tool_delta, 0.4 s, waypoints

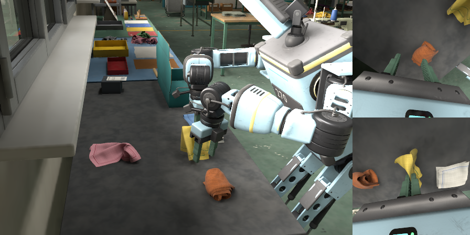R 90 579 1253, 0 100 0, -18 0 98, 3. L 96 550 987, -11 99 13, 77 0 63, 55. Base. Camera 710, 1 40 92, 100 -2 0

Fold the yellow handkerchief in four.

R520531490503500501497 L500500500 B500500500
